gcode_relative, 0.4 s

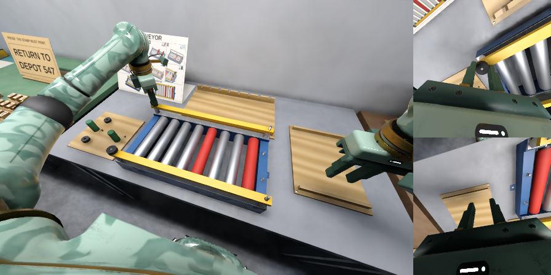R 400 -243 157, 1 -1 -100, 0 100 -1, 33. L 560 369 117, 1 1 -100, -69 -72 -1, 27. Base. Head 17 52. Camera 178 23 466, 59 18 -79, 30 -95 0

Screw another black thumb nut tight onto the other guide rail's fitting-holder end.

T2 G91 G1 X-1.1 Y-0.7 Z1.1 A-0.2 B0.1 C43.6 S47.7
